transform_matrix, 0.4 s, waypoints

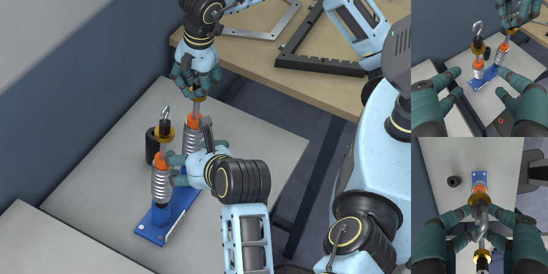R 470 -36 1056, 0 -1 -100, -98 19 0, 17, tips 18 -17 130, 19 17 130, -19 5 126, -19 -5 126. L 400 169 1085, 53 -55 -64, -72 -69 0, 54, tips 19 35 131, 19 -35 131, -19 -35 131, -19 35 131. Base. Camera 212 811 1897, 17 -65 -74, -94 -34 8
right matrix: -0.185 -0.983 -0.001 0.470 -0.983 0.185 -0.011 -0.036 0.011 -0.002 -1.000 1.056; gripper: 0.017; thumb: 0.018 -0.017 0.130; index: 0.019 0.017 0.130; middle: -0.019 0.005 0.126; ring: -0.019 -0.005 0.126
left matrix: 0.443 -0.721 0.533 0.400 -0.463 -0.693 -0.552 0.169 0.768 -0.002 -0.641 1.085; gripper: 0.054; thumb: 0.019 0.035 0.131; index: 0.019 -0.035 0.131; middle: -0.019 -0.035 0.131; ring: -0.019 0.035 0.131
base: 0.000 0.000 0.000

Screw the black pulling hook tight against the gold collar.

right matrix: -0.896 -0.444 0.000 0.483 -0.444 0.896 -0.009 -0.047 0.004 -0.008 -1.000 1.057; gripper: 0.003; thumb: 0.018 0.007 0.118; index: 0.019 -0.019 0.108; middle: -0.019 -0.020 0.110; ring: -0.019 0.020 0.110
left matrix: 0.443 -0.721 0.533 0.400 -0.464 -0.693 -0.552 0.169 0.767 -0.002 -0.641 1.085; ring: -0.019 0.034 0.131
